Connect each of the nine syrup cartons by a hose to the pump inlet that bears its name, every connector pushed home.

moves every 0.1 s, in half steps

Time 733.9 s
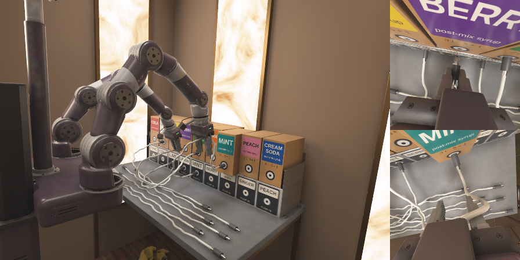C510 R517570487516598512566498425046e464479438 L485585562530591529569500428016e419494513

R463546470496514503500
R463548470497516505500
R465548471497518505500
R467552473497520505500
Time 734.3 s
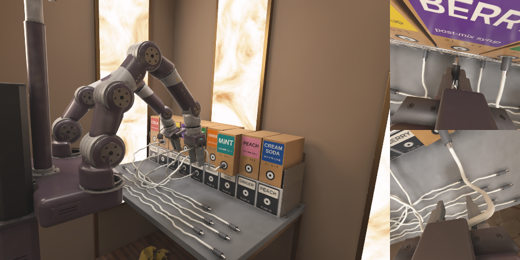C510 R509582480515599507555498417046e462479438 L485585562530591529569500428016e419494513

R470554477499524504500
R474554480499526504500
R477550481498524502500
R481540485498518502500
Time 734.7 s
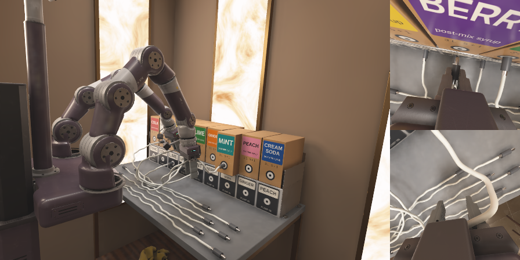C510 R504593476514599503540497408046e464482441 L485585562530591529569500428016e419494513

R488526490500512502500
R493512495
hold
hold
hold
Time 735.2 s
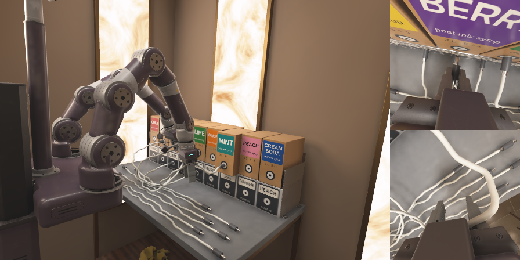C510 R503595475514599503536498407046e465483442 L485585562530591529569500428016e419494513

R497502494500504500500
R493508485500506502500
R490516473502512502500
R486522464502514502500
